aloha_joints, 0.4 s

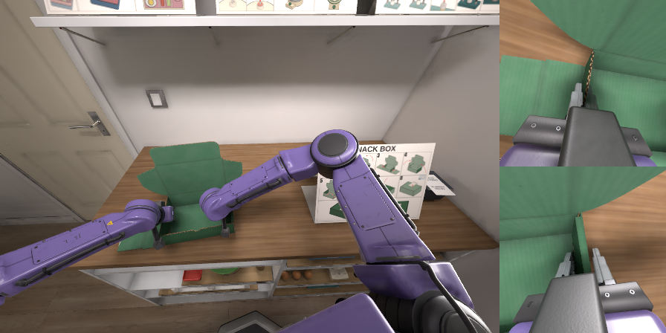R joints 107 15 56 104 -84 -89 122, 518 -80 27, 47 -29 -84, -12 -96 27, 37. L joints 88 52 76 113 -107 -71 85, 552 165 28, 52 -7 -85, -14 -99 0, 7. Torso joints 746. Base. Head -18 43. Camera 124 -26 608, 70 -23 -68, -31 -95 0
[1.528, 0.900, 1.335, 1.975, -1.876, -1.240, 1.491, 0.07, 1.874, 0.263, 0.977, 1.812, -1.465, -1.556, 2.138, 0.39, 0.746, 0.000, 0.000, 0.000, -0.316, 0.749]

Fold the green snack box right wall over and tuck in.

[1.516, 0.897, 1.329, 1.968, -1.898, -1.226, 1.493, 0.00, 1.846, 0.341, 1.006, 1.816, -1.513, -1.442, 2.091, 0.36, 0.745, 0.000, 0.000, 0.000, -0.315, 0.749]
